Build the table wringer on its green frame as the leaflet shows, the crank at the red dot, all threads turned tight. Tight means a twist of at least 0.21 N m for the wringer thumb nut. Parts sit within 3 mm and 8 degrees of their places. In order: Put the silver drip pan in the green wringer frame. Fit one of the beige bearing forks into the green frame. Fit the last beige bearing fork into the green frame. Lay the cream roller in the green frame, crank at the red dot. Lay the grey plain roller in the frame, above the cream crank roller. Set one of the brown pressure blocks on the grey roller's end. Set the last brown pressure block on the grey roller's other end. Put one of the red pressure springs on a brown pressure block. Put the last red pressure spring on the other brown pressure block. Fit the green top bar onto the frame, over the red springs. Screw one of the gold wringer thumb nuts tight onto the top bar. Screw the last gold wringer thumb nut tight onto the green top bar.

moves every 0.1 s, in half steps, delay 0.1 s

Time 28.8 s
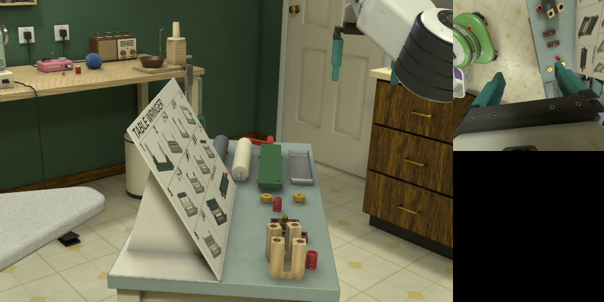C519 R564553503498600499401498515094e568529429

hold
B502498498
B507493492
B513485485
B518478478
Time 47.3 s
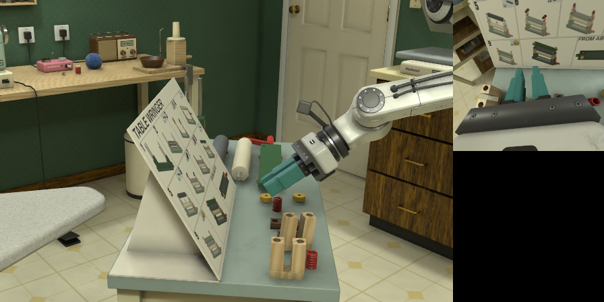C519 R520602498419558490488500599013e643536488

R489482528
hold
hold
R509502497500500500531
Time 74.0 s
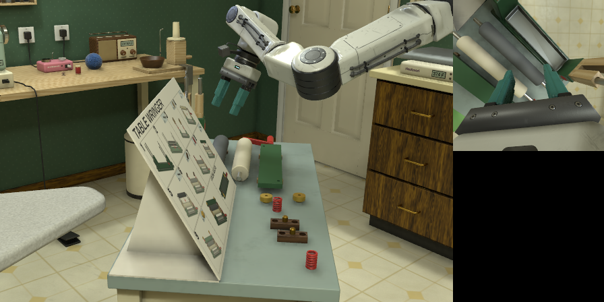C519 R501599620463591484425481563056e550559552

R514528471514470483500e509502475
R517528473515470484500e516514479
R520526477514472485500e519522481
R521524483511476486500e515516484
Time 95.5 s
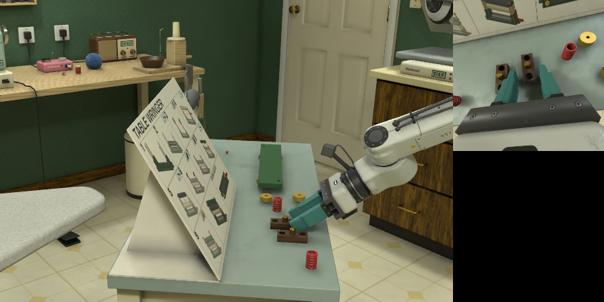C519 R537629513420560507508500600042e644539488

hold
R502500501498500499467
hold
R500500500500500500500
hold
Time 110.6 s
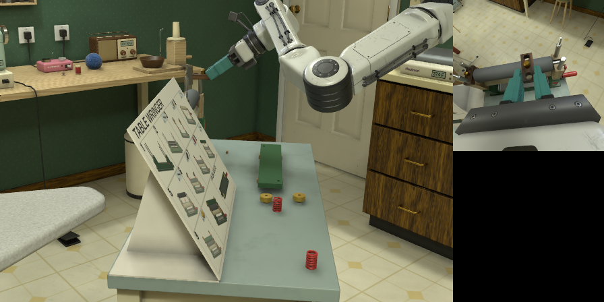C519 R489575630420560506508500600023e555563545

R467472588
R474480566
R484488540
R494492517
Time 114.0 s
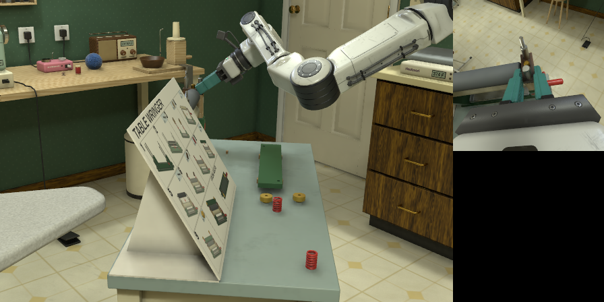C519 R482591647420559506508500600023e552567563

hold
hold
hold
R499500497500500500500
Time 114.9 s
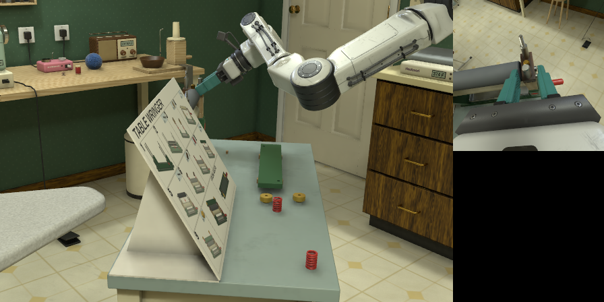C519 R482591647420559506508500600035e552567563

R524482496
R534478488
R536480481500502500503
R532490473
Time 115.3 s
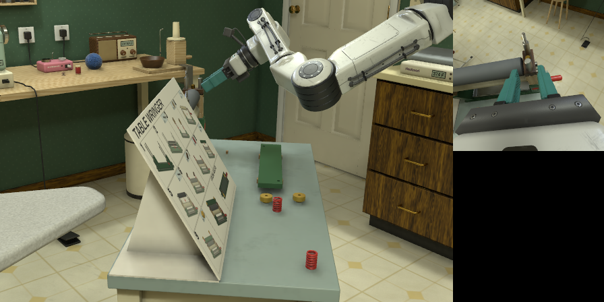C519 R487588645420559506508500600035e552567562

R525502466500502500500
R527510444500504500500
R534514422500504500500
R539518406499506497500
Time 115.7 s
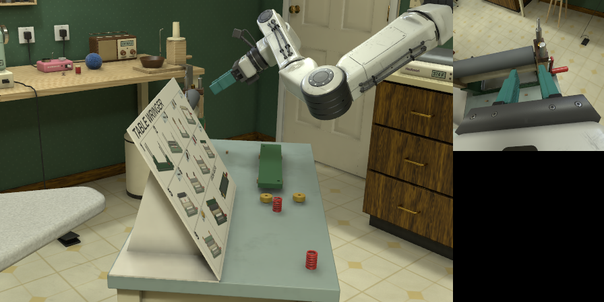C519 R494588635420559509510500599038e556570552

R541522403499506497500
R541522400500506500500
R540522402500506500500
R539522399498506499500e590498406
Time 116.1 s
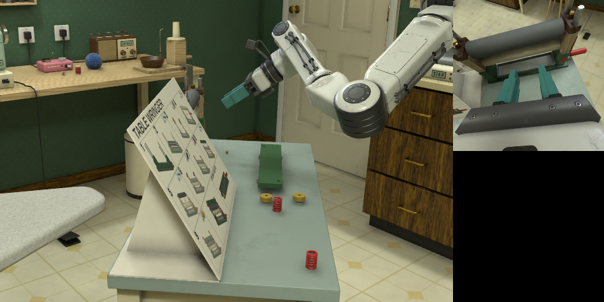C519 R503594612420559513515500599038e575573526

R539524399499506497500
R539524399499506497500
R538524401498506499500
R538526401500506500500e604460424
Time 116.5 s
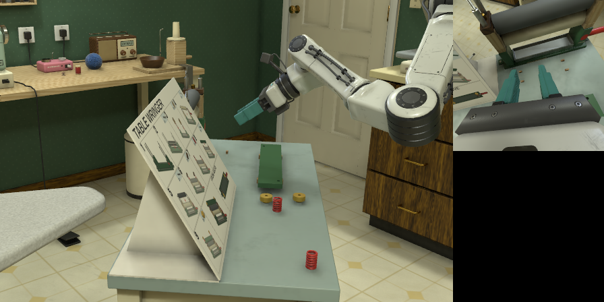C519 R511598593422560516520500598038e591571511

R539526399501506498500e607452431
R538526398499506497500e600440438
R536526400498506499500e593432448
R536526400500506500500e586424456
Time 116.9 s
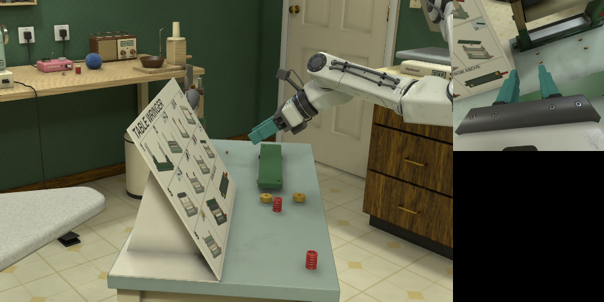C519 R519604572423560519524500597038e613560496

R536526400501508498500e573418464
R536528400499508497500
R535530401500506500500
R533530405500506500500
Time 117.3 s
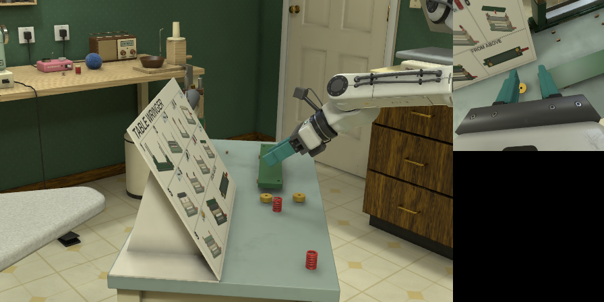C519 R527610550424561523529500596038e630543488

R529528411500506500500
R521522435
R513514461501502498500
R506506483
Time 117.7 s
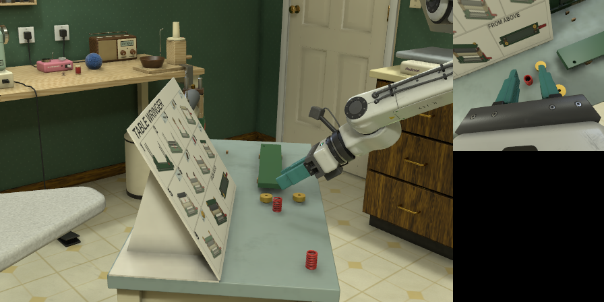C519 R533615534425561525532500595038e634529486

R502502494498502499500
hold
hold
hold
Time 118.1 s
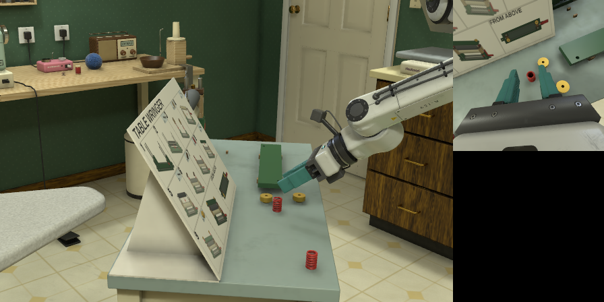C519 R533616532425561526533500594038e633526486

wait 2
R501500503
hold
R499500502
hold
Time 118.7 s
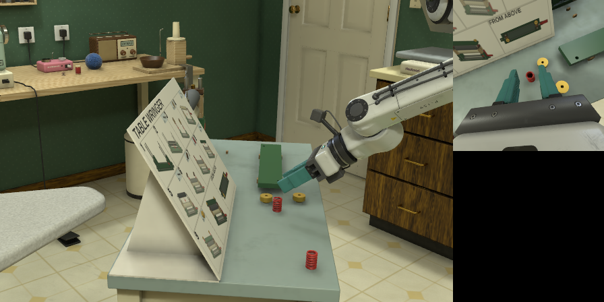C519 R533616533425561526533500594038e633527486

hold
R494508501
R491518503
R484530506
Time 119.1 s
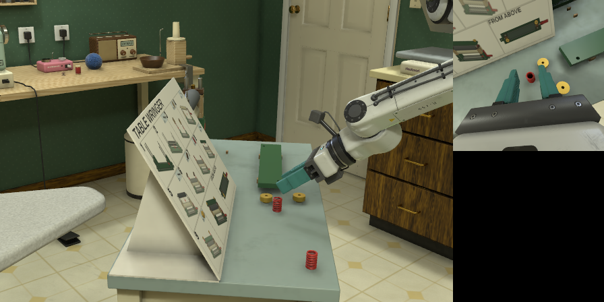C519 R532617533425561526533500594038e632527486

R480536506
R481536504500498500500
R486532503
R492526502
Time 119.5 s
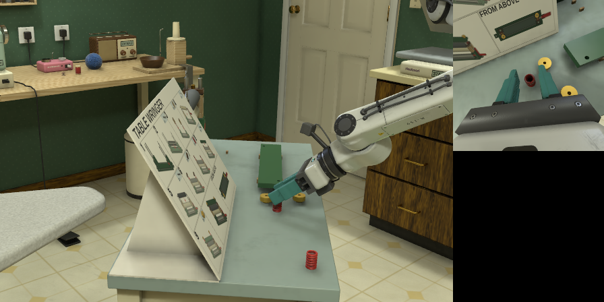C519 R528624534425561526532500595038e628535486

R496518502
R499510502
hold
hold
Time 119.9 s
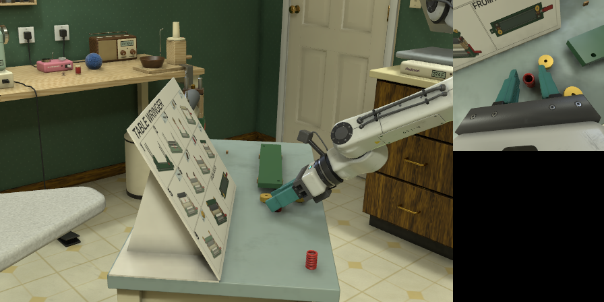C519 R528628535425561525532500595038e627539487

R500500500500500500468
hold
hold
hold
hold
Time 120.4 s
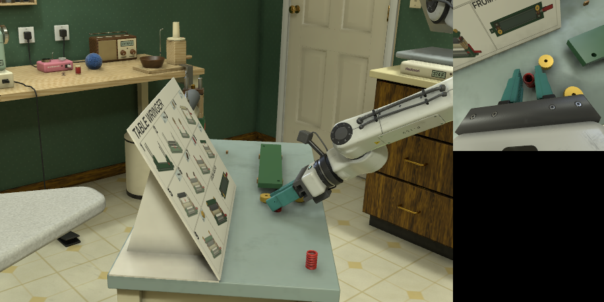C519 R528628534425561525532500595021e627539487

hold
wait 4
R501498498
hold
hold
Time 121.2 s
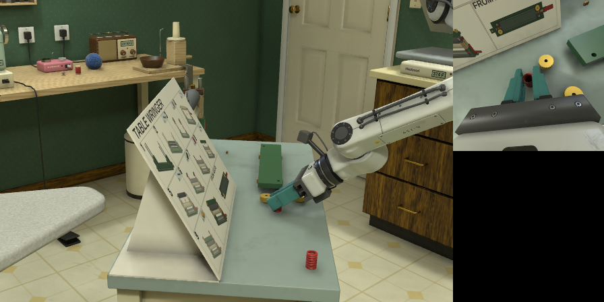C519 R528628534425561525532500595019e627539487

hold
R499484502
R497466505
R484440514500496500500e503476495
R469420525500494500500e495478497
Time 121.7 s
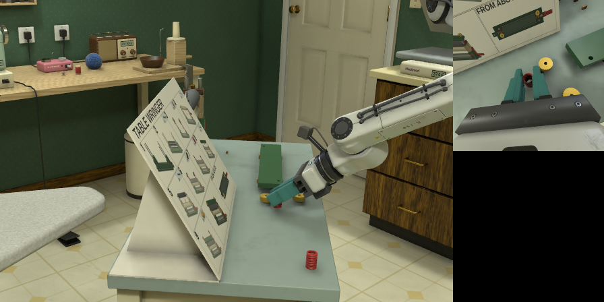C519 R527624535425561525532500595019e627536487

R460410536500494500500
R452410545502492501500
R447414549502492501500
R443416551499492502500
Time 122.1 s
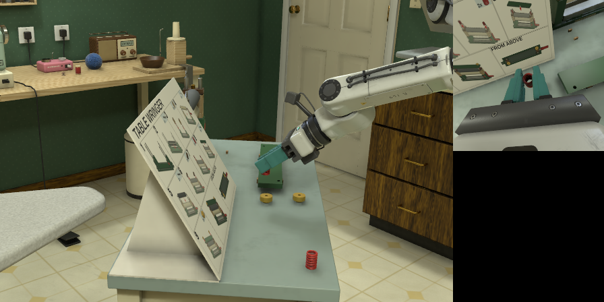C519 R519607542424561522527500596019e623531486

R439420553499492502500e434496510
R437426557500492500500e426502514
R436430559500492500500e414496523
R433432559500492500500e410488525
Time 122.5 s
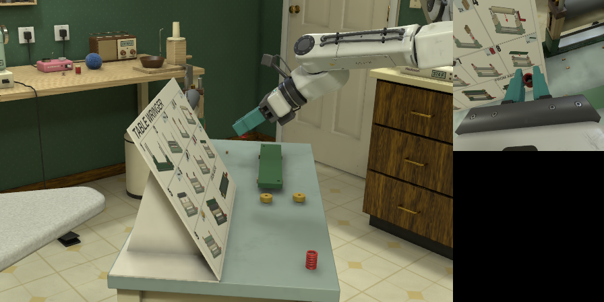C519 R505588555423561517521500598019e604529489

R430434560500492500500
R428440563499492502500
R426448566499492502500
R422456566502492501500e408510557
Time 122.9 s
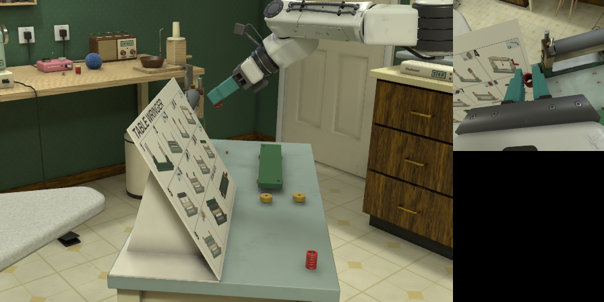C519 R491576566422562512516500599019e589526495

R421470563502492501500e416538563
R424488558499492502500e425554564
R444504542499494502500e446548553
R465510525
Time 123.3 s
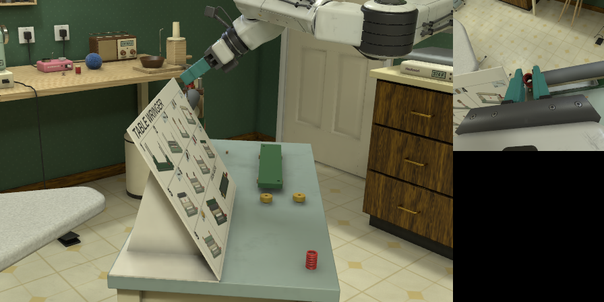C519 R475569580421561508510500600019e570531508

R483506508
R495504504500498500500
hold
R500498500500500500500
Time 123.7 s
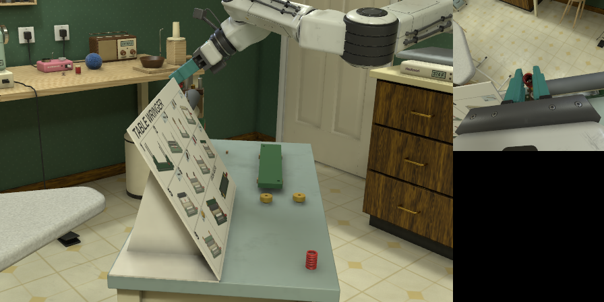C519 R470571583421561506508500600019e566535513

hold
hold
R503514499
R503530499
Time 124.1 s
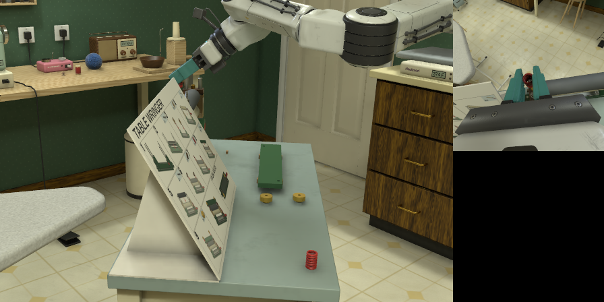C519 R470571583421561506508500600019e566534513

R500544500
R500552500499500497500
R500546500
R502532501
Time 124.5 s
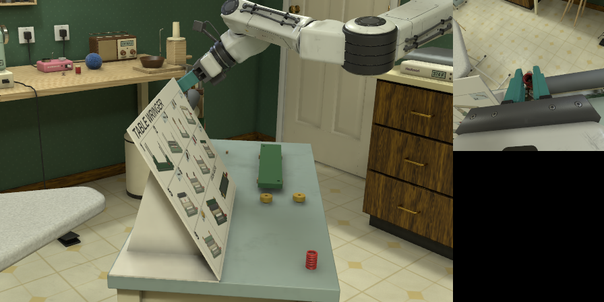C519 R470581583422562506508500600019e567540514

R502524501
R500518500500500500513
R500510500
hold
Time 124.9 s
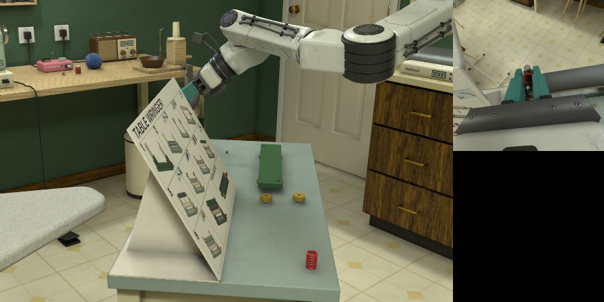C519 R470586583422562506508500600019e567543514

R501500498
hold
hold
hold
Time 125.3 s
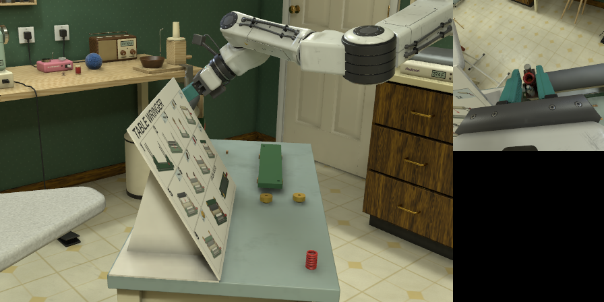C519 R470586583422562506508500600032e567543514

hold
R512490500
R528480497
R549468487
